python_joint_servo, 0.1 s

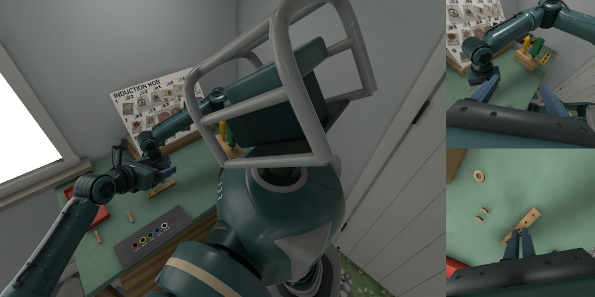R joints 90 22 -106 81 93 -73 116, 512 -88 794, 0 1 -100, -84 -54 -1, 8. L joints 83 49 -74 125 105 -42 -14, 377 -5 1025, 8 -86 -50, -100 -9 0, 86. Torso joints 314. Base. Camera -23 287 1488, 38 -64 -67, -87 -49 -3
right.servo_j([1.573, 0.385, -1.857, 1.416, 1.624, -1.278, 2.023])
right.gripper.move(0.008)
left.servo_j([1.454, 0.862, -1.296, 2.178, 1.839, -0.738, -0.253])
left.gripper.move(0.086)
torso.move(0.314)
base.move(0.000, 0.000, 0.000)

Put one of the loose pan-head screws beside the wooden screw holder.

right.servo_j([1.572, 0.388, -1.857, 1.417, 1.624, -1.275, 2.021])
right.gripper.move(0.000)
left.servo_j([1.455, 0.859, -1.298, 2.177, 1.837, -0.738, -0.249])
base.move(0.002, 0.007, 0.015)
